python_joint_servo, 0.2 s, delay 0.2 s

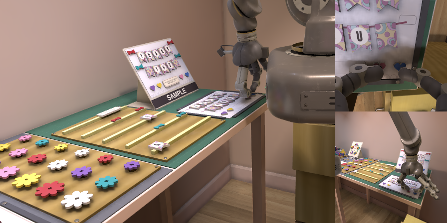R joints 35 37 -36 122 32 29 3, 229 -442 13, -4 -12 -99, -33 -93 13, 23, tips 0 -24 158, 30 124 157, 0 22 160, -30 124 157. Torso joints 716. Camera 151 700 321, 29 -91 -30, -96 -28 -9
arm.servo_j([0.617, 0.651, -0.622, 2.134, 0.554, 0.512, 0.044])
arm.gripper.move(0.023)
arm.move_thumb(0.000, -0.024, 0.158)
arm.move_index(0.030, 0.124, 0.157)
arm.move_middle(0.000, 0.022, 0.160)
arm.move_ring(-0.030, 0.124, 0.157)
torso.move(0.716)

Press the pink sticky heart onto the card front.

arm.servo_j([0.651, 0.680, -0.596, 2.117, 0.578, 0.493, 0.027])
arm.gripper.move(0.022)
arm.move_ring(-0.030, 0.124, 0.158)
